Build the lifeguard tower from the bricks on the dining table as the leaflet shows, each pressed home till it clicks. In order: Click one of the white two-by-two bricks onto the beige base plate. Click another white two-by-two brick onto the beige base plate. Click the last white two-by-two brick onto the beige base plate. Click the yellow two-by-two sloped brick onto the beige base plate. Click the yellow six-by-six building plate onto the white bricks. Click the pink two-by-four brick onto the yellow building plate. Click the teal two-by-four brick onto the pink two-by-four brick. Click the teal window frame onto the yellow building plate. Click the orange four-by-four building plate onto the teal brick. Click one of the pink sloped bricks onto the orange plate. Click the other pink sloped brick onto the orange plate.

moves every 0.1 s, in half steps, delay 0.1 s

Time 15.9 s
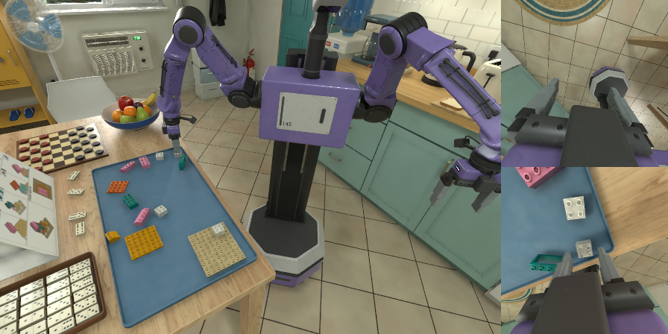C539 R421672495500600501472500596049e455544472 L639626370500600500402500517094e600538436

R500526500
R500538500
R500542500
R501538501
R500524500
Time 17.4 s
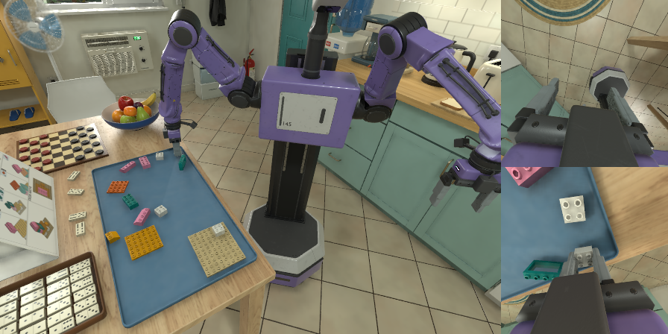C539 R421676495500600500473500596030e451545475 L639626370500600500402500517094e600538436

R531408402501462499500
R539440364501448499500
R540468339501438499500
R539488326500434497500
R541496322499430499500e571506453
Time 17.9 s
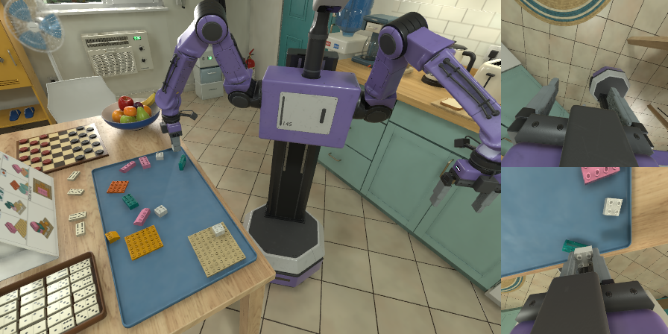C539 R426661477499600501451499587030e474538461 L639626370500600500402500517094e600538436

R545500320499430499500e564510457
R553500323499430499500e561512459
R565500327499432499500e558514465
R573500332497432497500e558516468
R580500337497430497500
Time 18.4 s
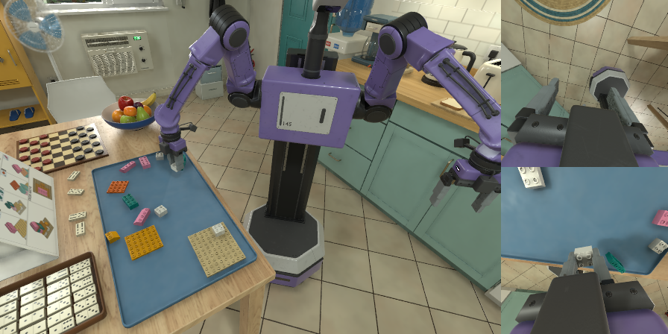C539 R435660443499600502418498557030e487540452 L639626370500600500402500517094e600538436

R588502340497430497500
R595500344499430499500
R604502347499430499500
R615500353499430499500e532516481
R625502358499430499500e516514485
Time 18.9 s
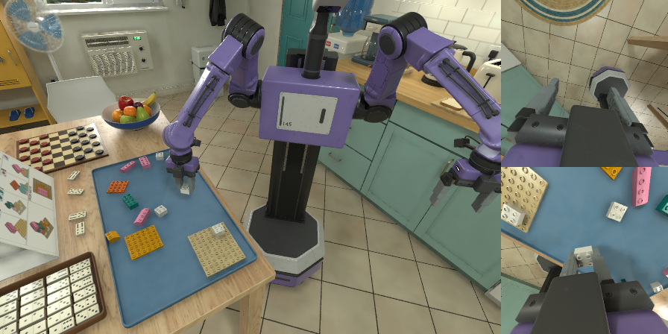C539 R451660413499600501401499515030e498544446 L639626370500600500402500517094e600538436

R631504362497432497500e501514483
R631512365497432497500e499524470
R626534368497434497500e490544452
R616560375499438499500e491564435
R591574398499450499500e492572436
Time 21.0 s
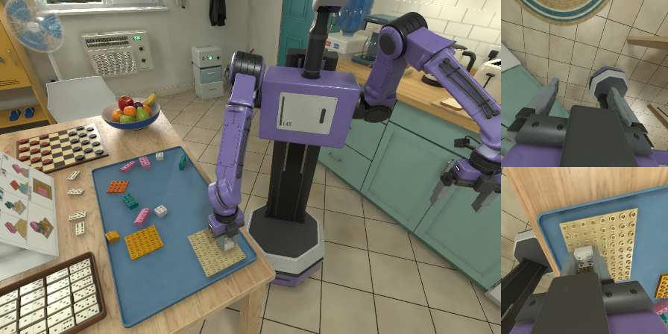C539 R487678373500600500414500449030e499562430 L639626370500600500402500517094e600538436

R500520500
R500520500503500500500
hold
hold
hold
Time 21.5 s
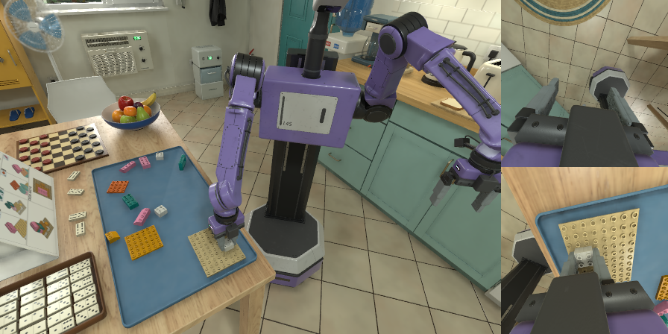C539 R487678373500600500414500449030e499563429 L639626370500600500402500517094e600538436

hold
R500508500
R500502500500500500510
R500500500500500500508
R499492499
R500480500
R499466501
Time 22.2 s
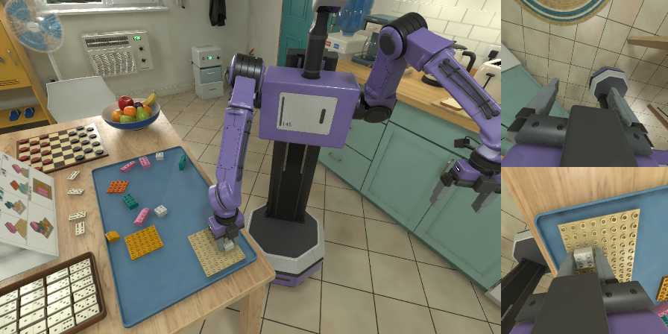C539 R487679373500600500414500449038e499563429 L639626370500600500402500517094e600538436

R494450508
R485440519500502500511
R463448551500504500500
R441466583500506500500
R417484614500510500500
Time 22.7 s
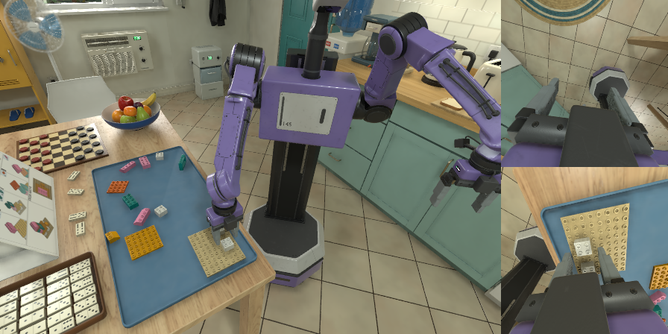C539 R485670375499600500414499449049e498556434 L639626370500600500402500517094e600538436

R403496633501512499500e449446554
R397500644501512499500e443450556
R395500648501512499500
R396500650500512500500
R395500648501514501500
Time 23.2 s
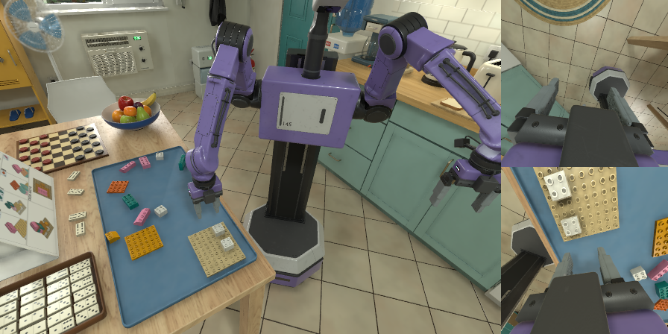C539 R467668399500600500411500455049e489546444 L639626370500600500402500517094e600538436

R394500650501514501500
R394500650503514500500
R394500650503514500500
R394502650501514501500
R394502650501512501500
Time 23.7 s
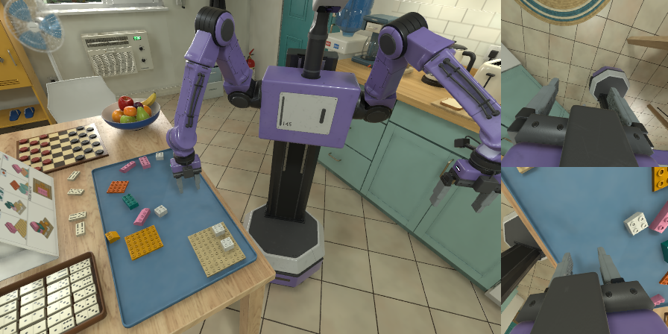C539 R447668427500600500407500463049e474540458 L639626370500600500402500517094e600538436

R391502650501512501500
R391500650501512501500
R391500650501514501500e446506571
R392500651501514501500e455512551
R392500651503514500500e459518530
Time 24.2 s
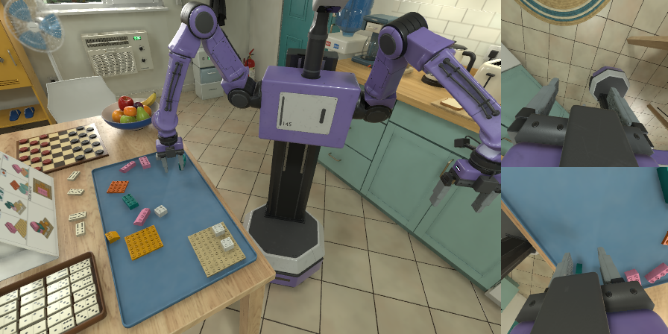C539 R427668455501600499404500471049e461539474 L639626370500600500402500517094e600538436

R392504648503514503500e456526514
R397508641503512503500e449534504
R413516618503510503500e448538497
R432522589e453538494
R457518554501504501500e468530492
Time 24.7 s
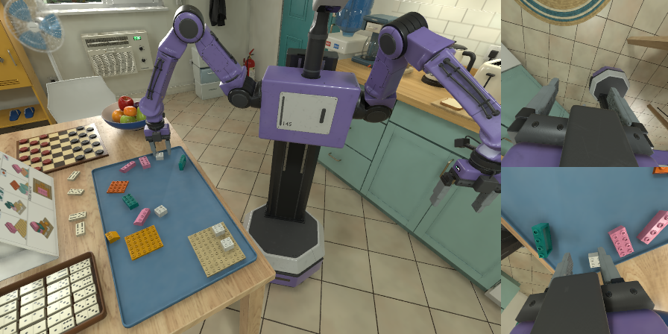C539 R408670482501600499402501480049e452544479 L639626370500600500402500517094e600538436

Re483518488
hold
hold
R499500501
hold
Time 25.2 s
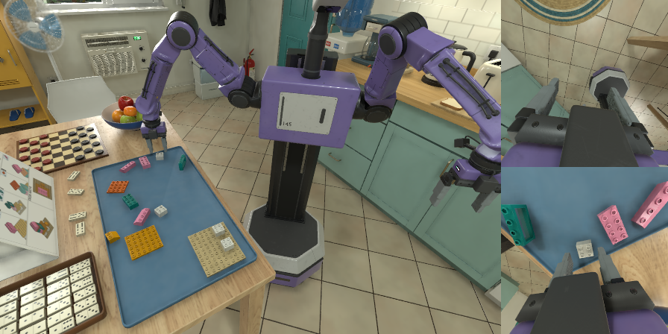C539 R402672489500600500402500481049e448547478 L639626370500600500402500517094e600538436

hold
R500504500
R500510500500498500500e493508493
R500526500e483518488
R500538500500496500500e476524489
R500542500
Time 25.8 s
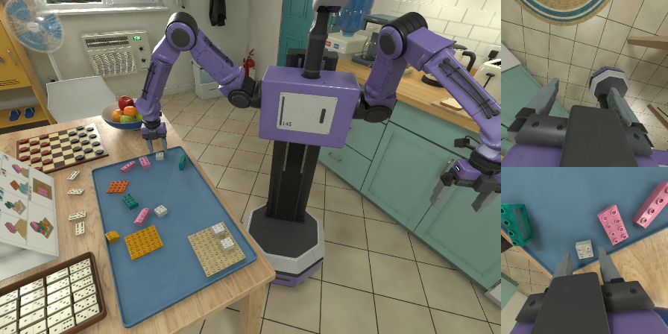C539 R402673489500600500402500481049e447548477 L639626370500600500402500517094e600538436

R499538501
R500524500
R500512500501500501470
R500504500
hold
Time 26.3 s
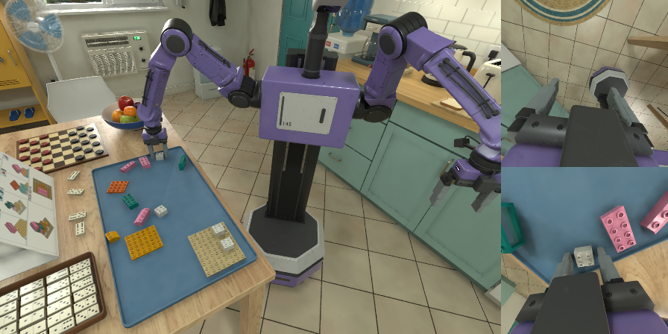C539 R402680489500600500402500480035e443552477 L639626370500600500402500517094e600538436

hold
R500498500
R500486500
R501470499
R506446492
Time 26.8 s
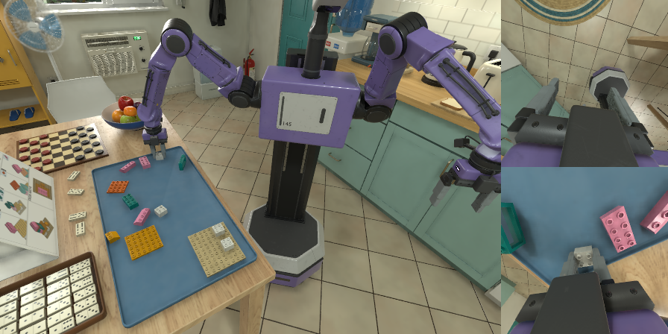C539 R402679489500600501402500480030e443552476 L639626370500600500402500517094e600538436

R513428479500498500500
R531436446500496500500
R549456412499492499500
R569480378499490499500
R581492358499488499500e571482430
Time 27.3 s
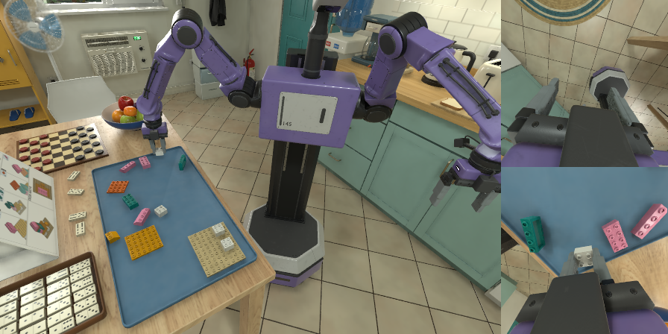C539 R407669481499600500403499477030e452545472 L639626370500600500402500517094e600538436

R587498347500486500500
R591500343499486499500
R592500341499486499500
R592500341499486499500
R592500341499486499500e585510433
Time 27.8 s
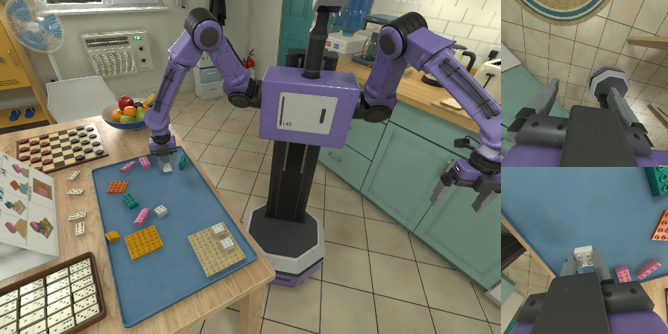C539 R423668452499600500405499469030e467542458 L639626370500600500402500517094e600538436

R591500340499486499500e587516435
R591502340499486499500e587522438
R593500339499486499500
R593500339499486499500
R593500339499486499500
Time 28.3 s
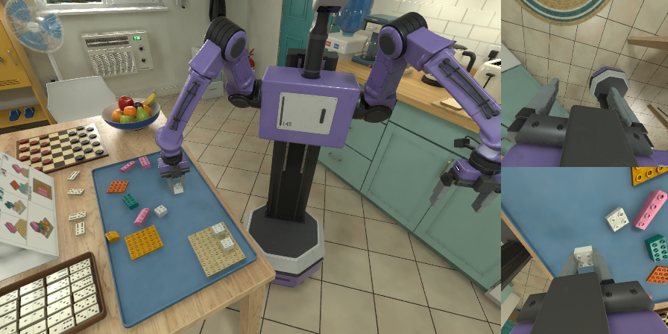C539 R440668421499600501408499460030e484545445 L639626370500600500402500517094e600538436

R593500339499486499500
R591502340499486499500
R590510344499486499500e535548456
R584520355499486499500e517552457
R566532386e497548462
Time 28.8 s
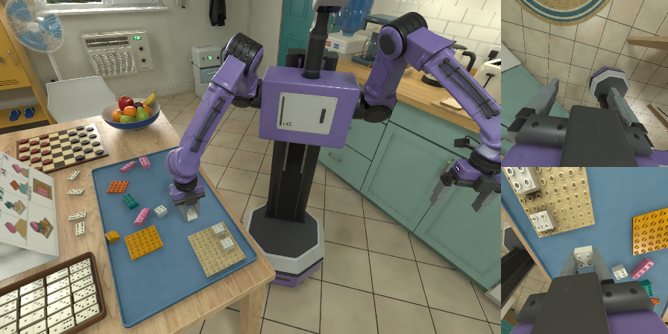C539 R459669389499600501413500451030e497555434 L639626370500600500402500517094e600538436

R545536419
R523530454497496500500
R508516476497498500500
R502506490
hold
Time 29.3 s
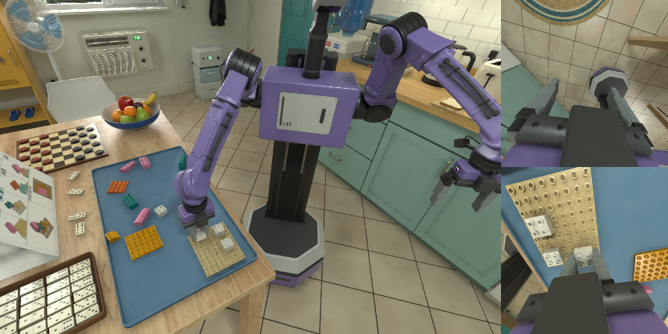C539 R465674378500600501414500449030e496561430 L639626370500600500402500517094e600538436

hold
R500502500
R499504501
R499510501
R499514501
R500516500
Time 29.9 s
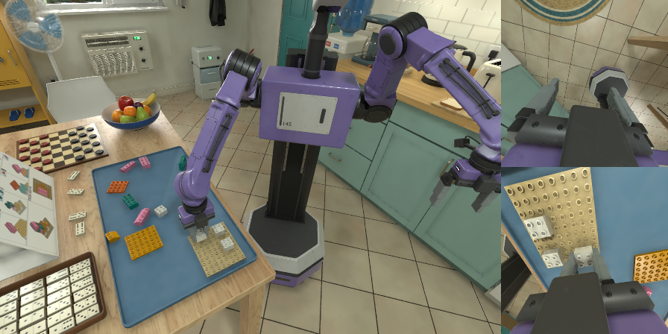C539 R465676378500600500414500449030e496562430 L639626370500600500402500517094e600538436

R500514500
R500516500
R500518500
R500520500
R500520500
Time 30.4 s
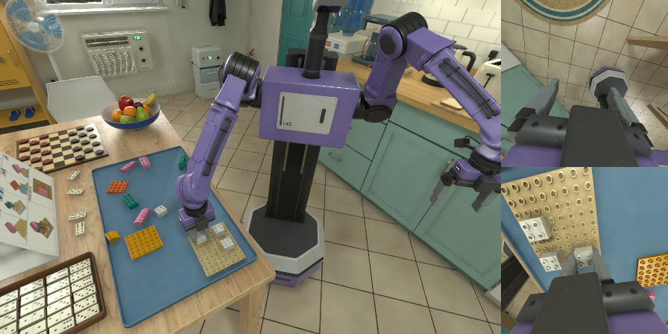C539 R465678378500600500414500449030e495563429 L639626370500600500402500517094e600538436

hold
R500516500
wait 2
R500508500
R500502500500500500510
R500500500500500500508
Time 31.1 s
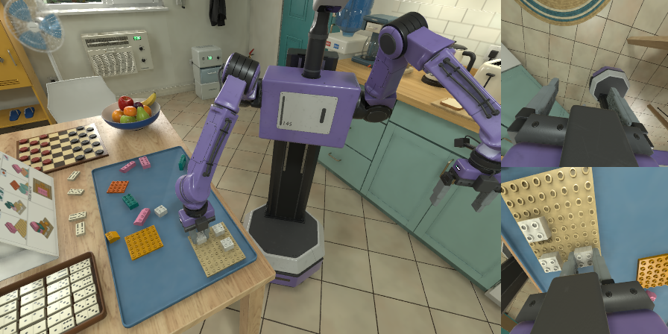C539 R465678378500600500414500449030e495564428 L639626370500600500402500517094e600538436

hold
hold
R500494503
R499484501
R499472501
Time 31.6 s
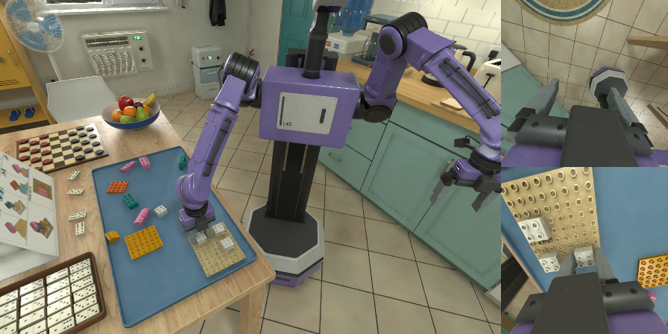C539 R465678378500600500414500449038e495563429 L639626370500600500402500517094e600538436

R497456500
R494450505
R477462516500494500500
R454480535500488500511
R416500560500480500500e444480517
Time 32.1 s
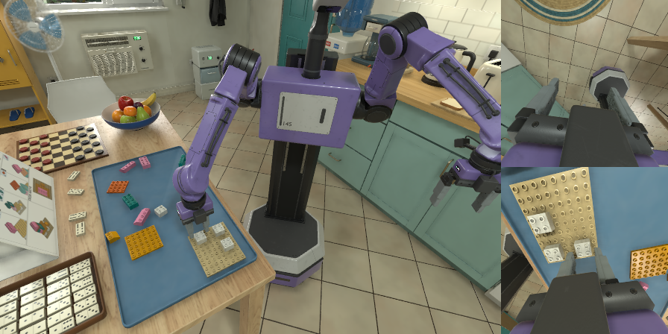C539 R462671380500600500415499447050e494558432 L639626370500600500402500517094e600538436

R387510581500472500500e422482522
R367512598500468500500e404482530
R360508605500464500500e396484538
R363502602500466500500e398486544
R376502592500470500500
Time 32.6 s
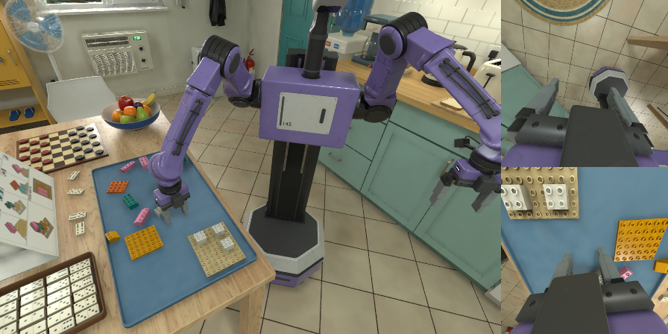C539 R441672395500600499426500433049e481555436 L639626370500600500402500517094e600538436

R406500572501476501500
R438502548
R468500525501492501500
hold
hold
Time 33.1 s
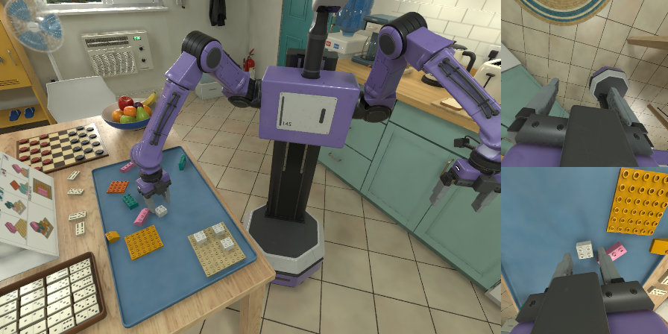C539 R426672407500600500436500423049e467554443 L639626370500600500402500517094e600538436

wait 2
R500504500
R500512500500502500500
R500526500
R499538501
R499542501500502500500
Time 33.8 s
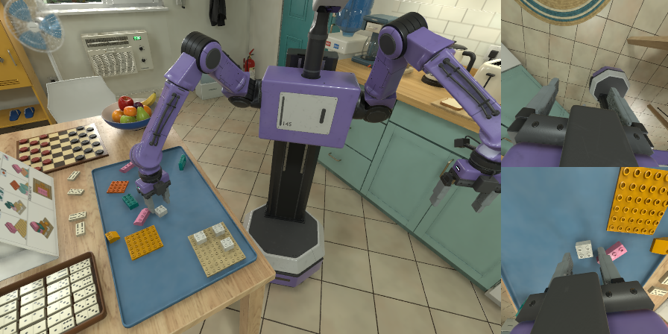C539 R425674407500600500435500424049e467554442 L639626370500600500402500517094e600538436

R500538500
hold
R500512500500500500470
R500504500
hold
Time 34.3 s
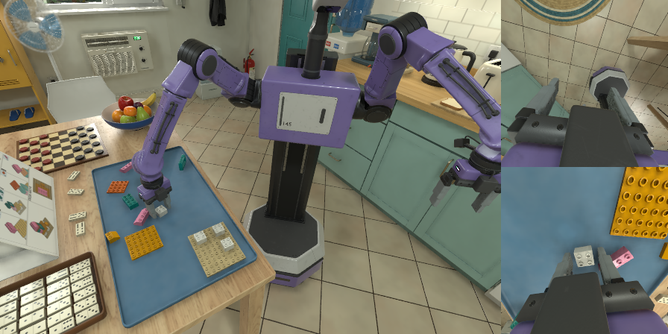C539 R425680407500600500435500424044e465558440 L639626370500600500402500517094e600538436

hold
R500498500
R501488499
R504470496500502500500
R523442481500504500500
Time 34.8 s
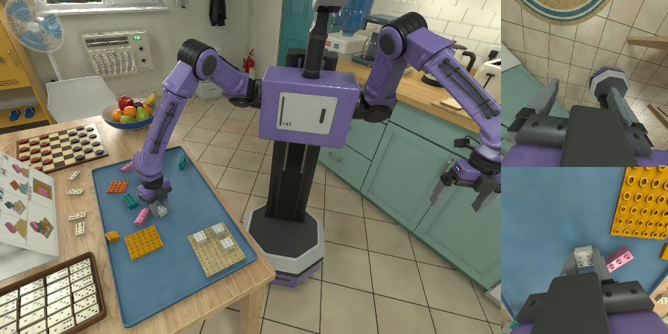C539 R425679407500600500435500424030e464558440 L639626370500600500402500517094e600538436

R545420460500508500500
R577426433500514500500e584468490
R603446408500520500500e596488473
R624474392501524499500e600510458
R634490382501526499500
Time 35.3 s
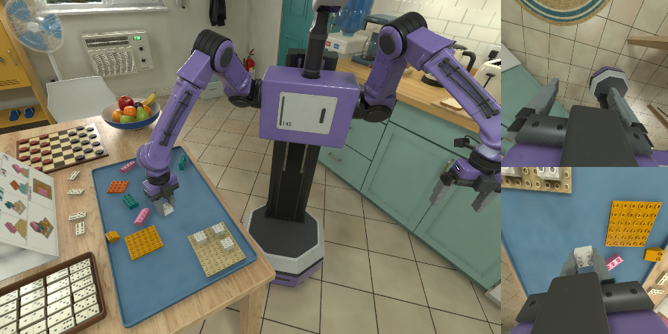C539 R439667394499600500428499431030e480553439 L639626370500600500402500517094e600538436

R637498380501526499500
R637502380499526499500
R632508387499524499500
R623516395499522499500
R596534418499518499500e532552467
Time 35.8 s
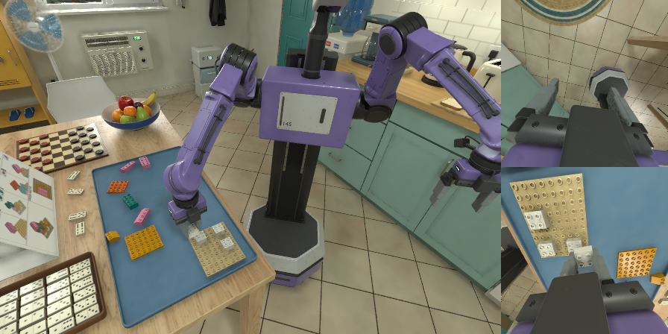C539 R462667374500600500418500443030e493558432 L639626370500600500402500517094e600538436

R565548444e514550471
R533544468e501536480
R515530486e499522487
R503514494499502501500e499508496
Re499502499
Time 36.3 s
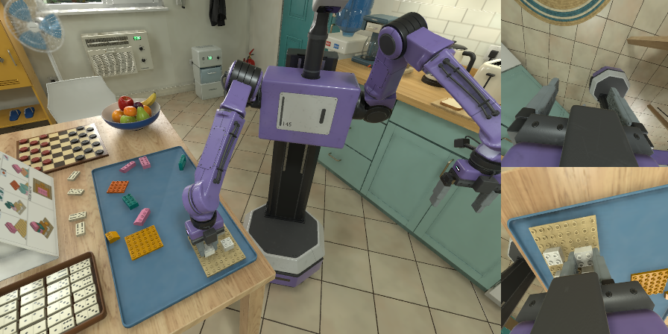C539 R473674365500600500415500448030e497567426 L639626370500600500402500517094e600538437

hold
hold
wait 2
R500504503
R500510503
R500514503
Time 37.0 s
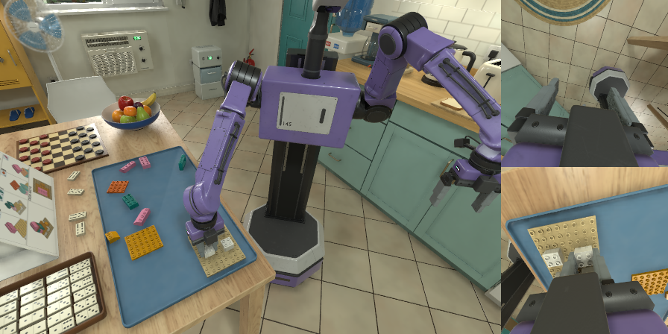C539 R473674365500600500414500449030e497567426 L639626370500600500402500517094e600538436

R500516500
R500514500
R500516500
R500518500
R500520500501500499500
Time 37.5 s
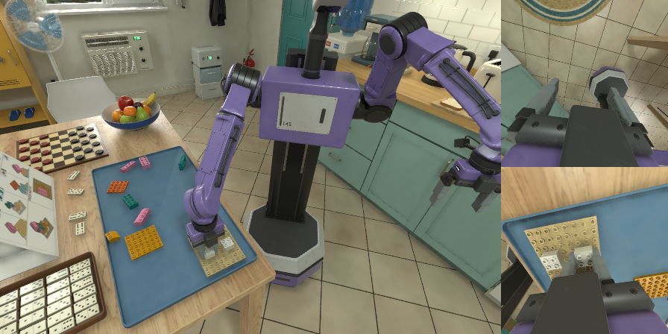C539 R473677365500600500414500449030e497569425 L639626370500600500402500517094e600538436

R500520500
hold
hold
hold
R500508500
R500502500500500500510
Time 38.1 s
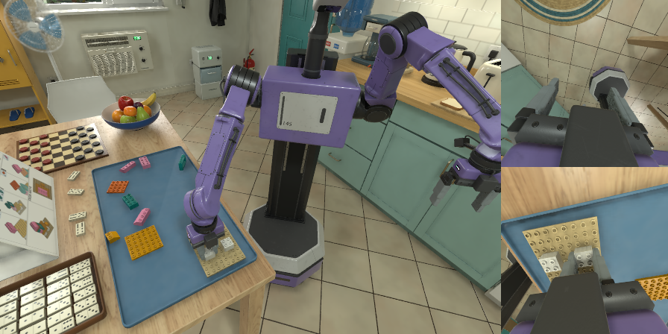C539 R473678365500600500414500449030e496570425 L639626370500600500402500517094e600538436

R500500500500500500508
hold
hold
R500494503
R499484501
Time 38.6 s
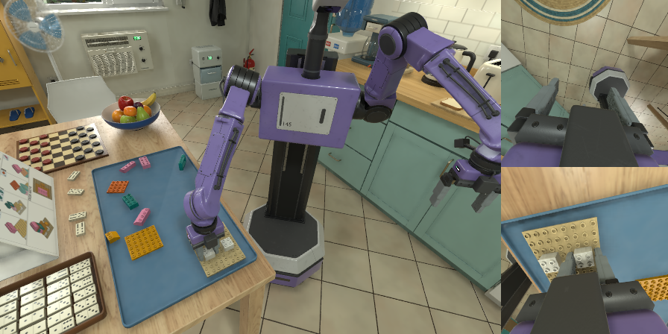C539 R473679365500600500414500449038e496570425 L639626370500600500402500517094e600538436

R500472500
R500460500
R499458501500498500500
R490468501500494500500
R474484505500484500511
